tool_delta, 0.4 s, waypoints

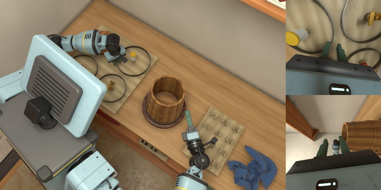R 202 1103 345, -16 0 99, 23 97 4, 36. L -149 1347 741, 1 100 -1, -87 1 -50, 23. Base. Camera 2292, 0 93 37, 100 0 0

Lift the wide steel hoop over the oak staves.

R407519504492511520500 L496497523499498509500 B500500500
